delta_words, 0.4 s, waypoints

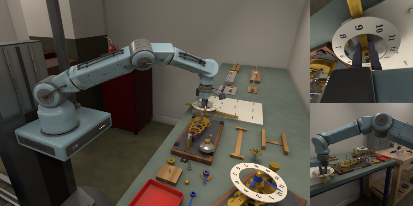R 244 428 902, 0 100 -1, 59 0 81, 16. Base. Camera 461, 0 41 91, 100 0 0

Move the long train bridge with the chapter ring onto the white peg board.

R down 10 close 16
